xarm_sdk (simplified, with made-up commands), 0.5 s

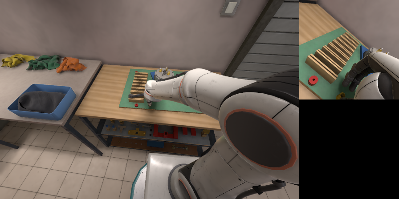R 507 209 828, 3 0 -100, 99 11 2, 26, tips 22 43 177, 34 90 178, 9 90 178, -14 57 94, -31 55 85. Base. Head 5 52. Camera 16 164 1466, 62 6 -78, 9 -100 0
arm.set_servo_cartesian([507.5, 209.1, 827.7, 178.6, 0.3, 96.1])
arm.set_gripper_position(160)
arm.move_thumb(21.6, 43.1, 177.1)
arm.move_index(34.1, 89.9, 178.0)
arm.move_middle(8.8, 90.2, 178.4)
arm.move_ring(-13.8, 57.2, 94.0)
arm.move_little(-30.6, 55.1, 84.9)
base.move(0.0, 0.0, 0.0)
head.move(5.3, 51.6)

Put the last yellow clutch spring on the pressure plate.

arm.set_servo_cartesian([507.5, 208.9, 807.8, 178.5, 0.2, 96.0])
arm.move_thumb(21.8, 43.0, 177.0)
arm.move_ring(-13.9, 57.2, 93.3)
arm.move_little(-30.3, 55.1, 84.9)
base.move(0.0, -0.1, 0.0)
